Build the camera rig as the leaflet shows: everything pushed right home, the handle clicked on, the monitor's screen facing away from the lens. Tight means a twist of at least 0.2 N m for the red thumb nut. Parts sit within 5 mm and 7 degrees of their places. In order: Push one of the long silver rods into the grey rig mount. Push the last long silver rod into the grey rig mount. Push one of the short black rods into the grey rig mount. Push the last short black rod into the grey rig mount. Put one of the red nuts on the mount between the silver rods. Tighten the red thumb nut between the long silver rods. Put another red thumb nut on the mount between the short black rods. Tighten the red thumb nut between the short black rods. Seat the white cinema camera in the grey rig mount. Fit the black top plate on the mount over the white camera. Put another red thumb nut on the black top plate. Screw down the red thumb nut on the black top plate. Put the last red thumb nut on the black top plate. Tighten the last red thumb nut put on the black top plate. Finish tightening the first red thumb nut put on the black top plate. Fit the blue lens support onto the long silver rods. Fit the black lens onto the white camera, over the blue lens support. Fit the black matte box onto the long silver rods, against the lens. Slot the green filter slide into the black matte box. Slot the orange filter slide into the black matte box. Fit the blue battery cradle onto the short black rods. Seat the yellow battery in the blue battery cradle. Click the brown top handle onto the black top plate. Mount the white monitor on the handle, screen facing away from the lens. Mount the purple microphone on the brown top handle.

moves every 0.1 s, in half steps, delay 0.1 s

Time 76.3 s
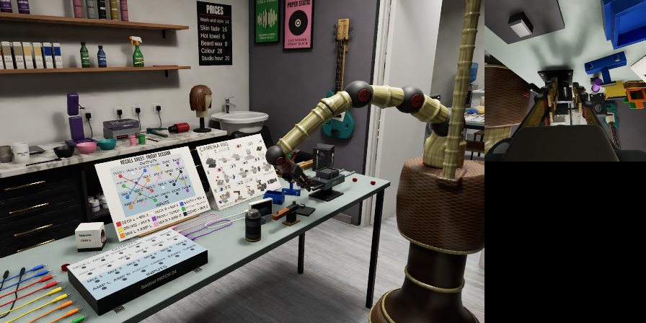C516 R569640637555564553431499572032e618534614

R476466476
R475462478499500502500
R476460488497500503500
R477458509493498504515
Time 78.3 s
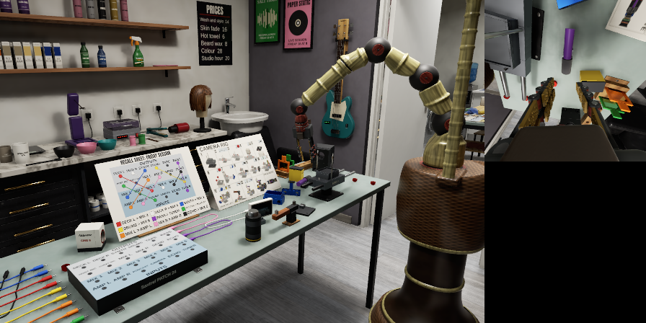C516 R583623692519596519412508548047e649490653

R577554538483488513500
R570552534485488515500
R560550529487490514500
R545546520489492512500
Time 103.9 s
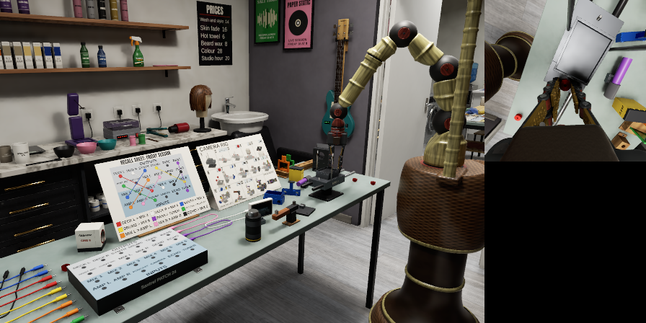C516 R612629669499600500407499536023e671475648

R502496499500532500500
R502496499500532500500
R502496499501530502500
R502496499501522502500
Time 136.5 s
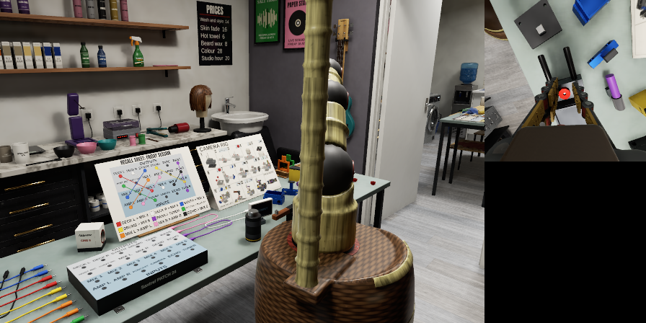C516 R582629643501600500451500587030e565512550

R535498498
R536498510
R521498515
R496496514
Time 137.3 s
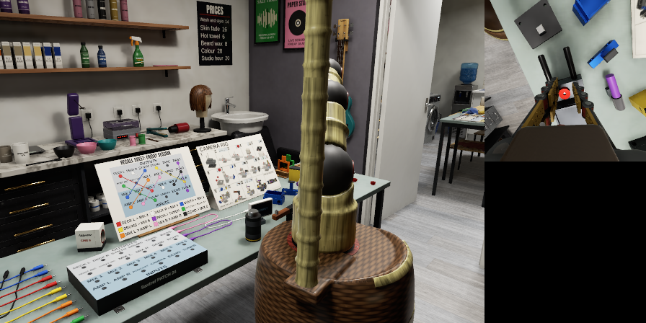C516 R582629643501600500451500587030e565512550

R535498498
R534500511
R519498515
R498498513
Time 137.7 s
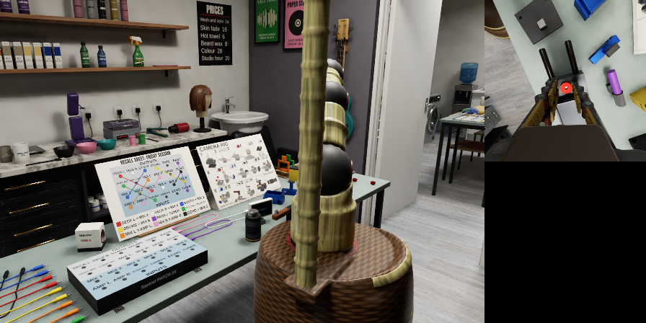C516 R588629645500600501450500587030e568513550

R468494497
R454494478
R474494476
R511494487
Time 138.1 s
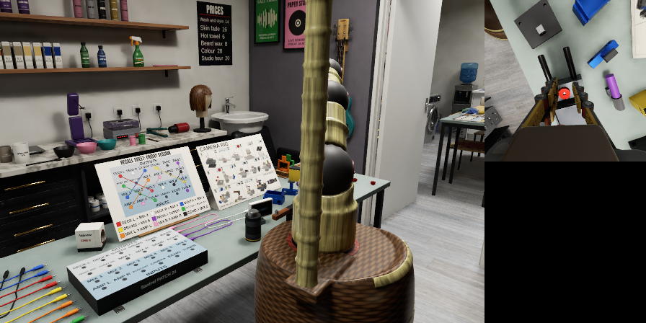C516 R583629643501600500451500587030e565512550

R535496498
R536498510
R519498515
R498498513
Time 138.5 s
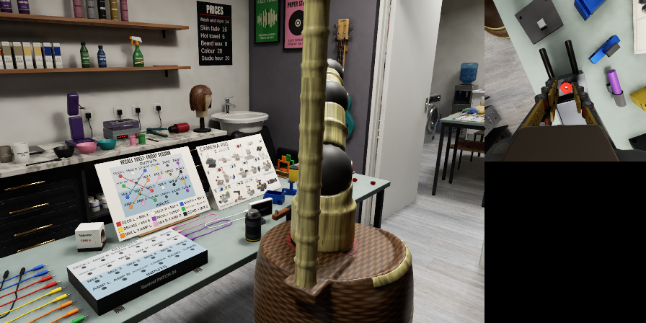C516 R588629645500600500451500587029e568514551

R467494495
R454494478
R474494476
R508494485
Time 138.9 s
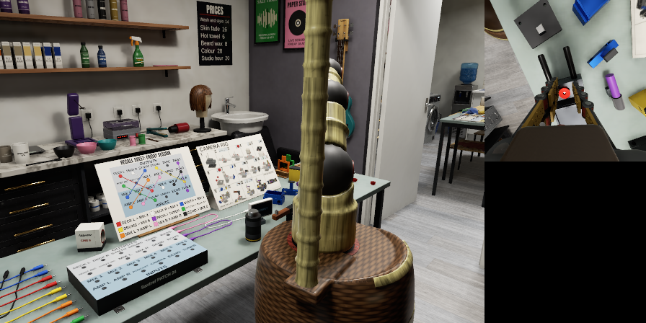C516 R583629643501600500451500587030e565512550

R533496499
R536498510
R524498518
R502498516
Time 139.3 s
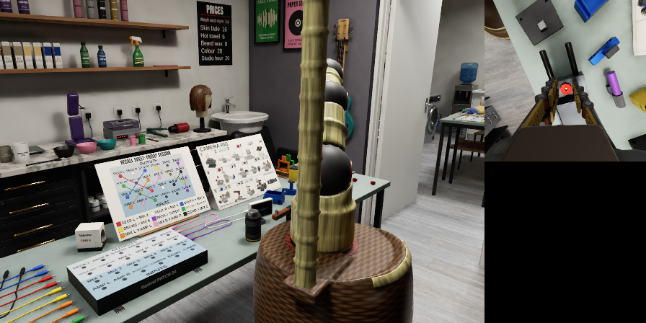C516 R587629644500600501450500587030e568513550

R470496496
R454494478
R472492475
R503494482
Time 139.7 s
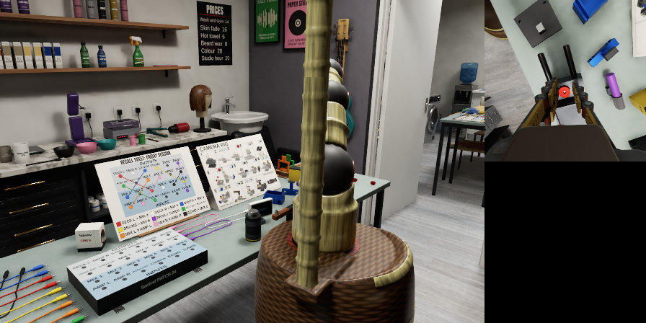C516 R583629643501600500451500587030e566512550

R532496497
R538500510501498502500
R526498509500486500500
R511498501499476498500
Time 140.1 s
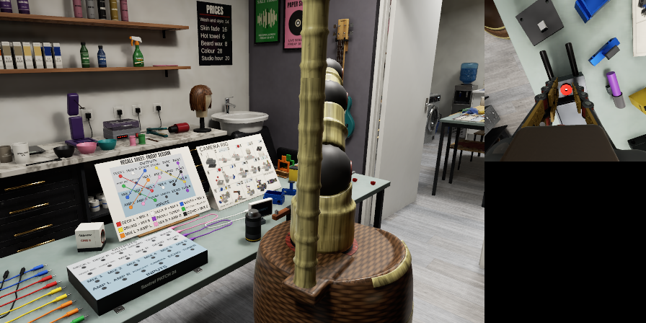C516 R587629644500600501448499586030e567513550

R498498494499472498500
R493498491499470498500
R489498491500468500500
R489498491500470500500
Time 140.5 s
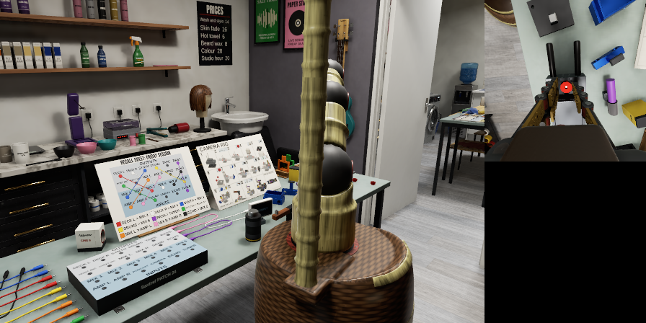C516 R587629644501600501431500573030e568513550

R495496495500482500500
hold
hold
hold
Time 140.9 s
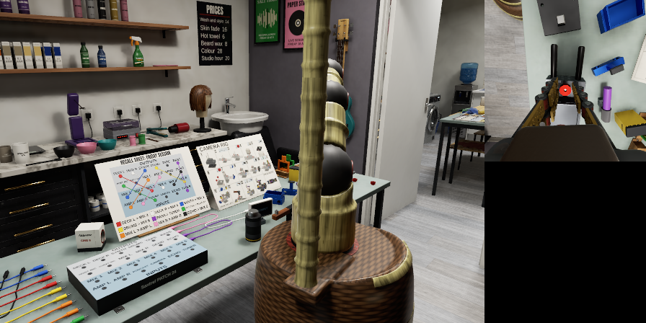C516 R586630644500600500424500565029e567513550

R499496496500500500486
hold
hold
hold
hold
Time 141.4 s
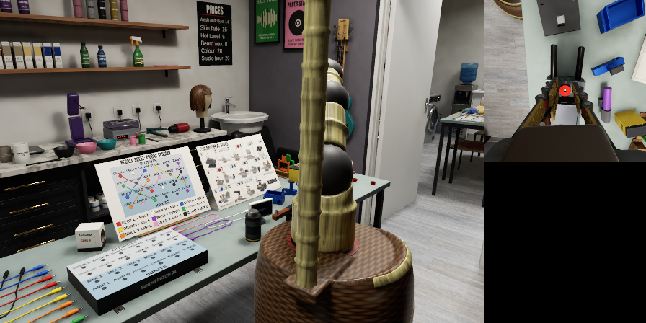C516 R586630644500600500424500565024e567513550

hold
hold
hold
R499496498502502499490
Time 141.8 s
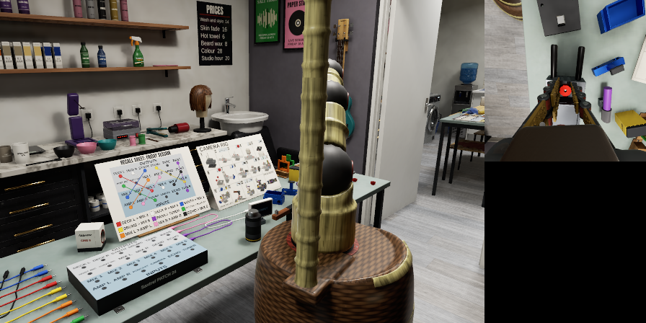C516 R586630643500600500424500565023e567513550

R499496498502512499500
R500496500500522500500
R499496498500530500500
R499496498500532500500
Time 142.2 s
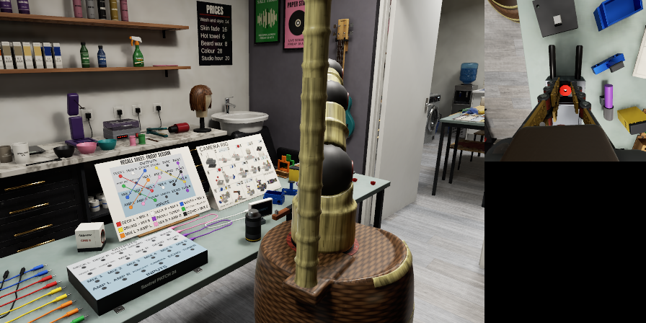C516 R586630644501600500429500571023e567513550

R499496498502532499500
R500496500502530499500
R500496500500522500500
hold
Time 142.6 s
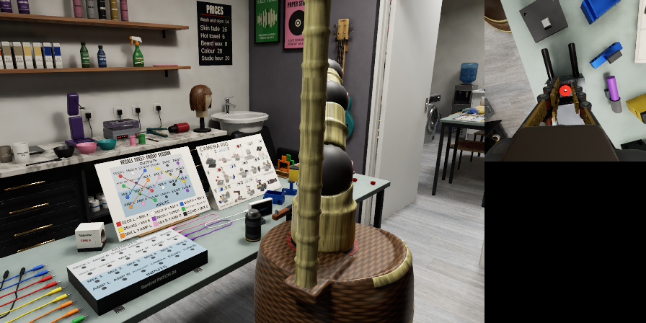C516 R586630644501600501444500583025e567513550

hold
R499496498502514501500
R499496498502526501500
R499496498500530500500
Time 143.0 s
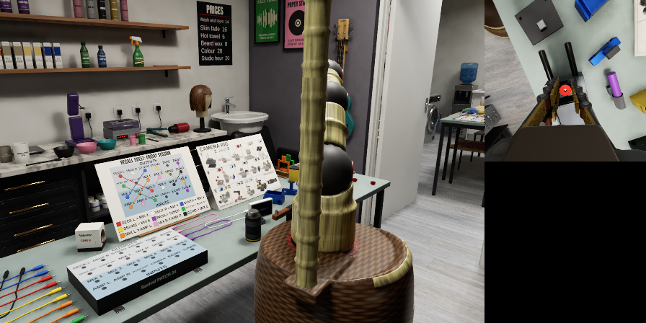C516 R586630644501600500452500588025e567513550

R498496499500528500500
R499496498500518500500
hold
hold
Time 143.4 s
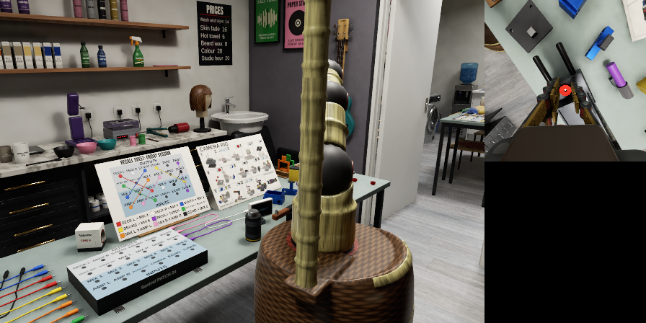C516 R586630644501600500469500595025e567514550

R499496498502500499510
R499496498502500499505
hold
hold
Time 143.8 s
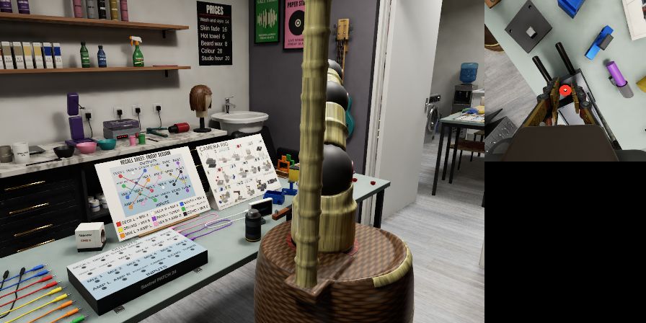C516 R586630644501600501469500595025e567514550

hold
hold
R501494496
hold
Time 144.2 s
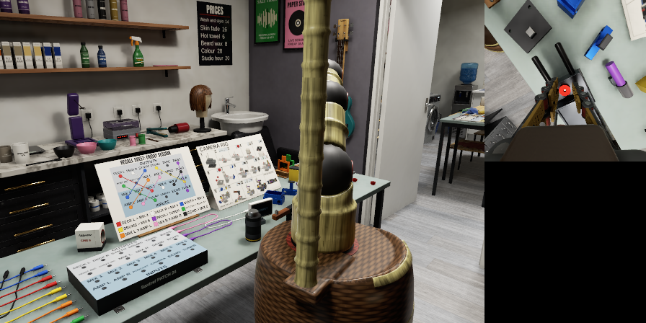C516 R585630645501600501469499595030e567513550

hold
hold
R501488496
R498478494
R491466492498500501500
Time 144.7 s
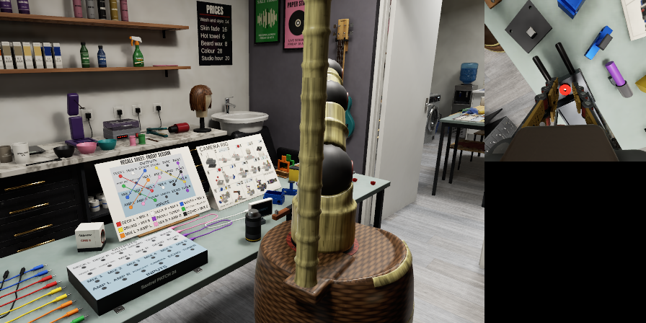C516 R586628644501600501469499595030e567513550

R482458488498500501540
R465454479500502500540
R446458470500502500540
R426464461500502500540
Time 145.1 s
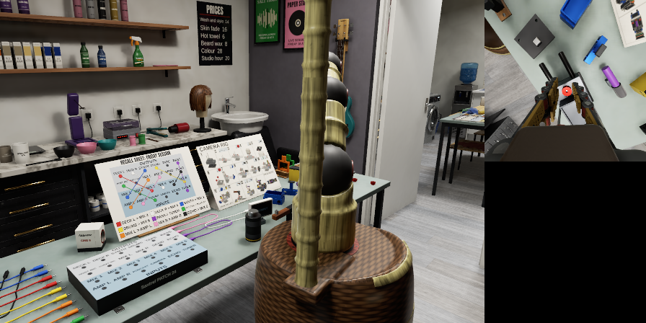C516 R580620641501600500470500595030e564507547

R414470454498502501540
R409474451498502501540
R407476452501502502540
R407476452501502502535
